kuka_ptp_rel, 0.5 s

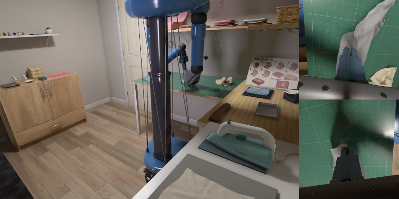R joints -26 -3 125 -6 -109 -67, 411 -82 1006, 24 0 -97, -97 1 -24, 2. L joints -27 -3 125 -6 -109 -66, 406 77 1006, 25 -1 -97, 97 0 25, 2. Torso joints 786. Base. Camera -1204 -838 1380, 70 62 -36, 64 -76 -6

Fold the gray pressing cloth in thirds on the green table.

R: PTP_REL {A1 -2.60, A2 2.24, A3 9.30, A4 -7.58, A5 2.44, A6 -1.95}
R: GRIP(5.0)
L: PTP_REL {A1 -1.02, A2 2.77, A3 9.00, A4 -7.19, A5 2.06, A6 -3.40}
L: GRIP(4.2)
